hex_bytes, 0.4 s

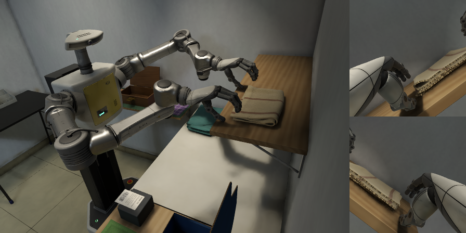R 147 401 664, 67 70 -24, 66 -71 -23, 55, tips 13 15 134, 25 87 135, 7 86 135, -12 87 131. L 269 402 898, 58 71 -41, -58 71 41, 55, tips 13 -15 134, 25 -86 135, 6 -86 135, -11 -87 131. Base. Camera 904, -5 52 85, 100 10 0

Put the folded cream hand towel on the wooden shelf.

80087F76B8008008005C07F57B280180483E7FF7FE84F8017FF84A7FE80877876B800800800799800800800800800800800800800800800800800800800
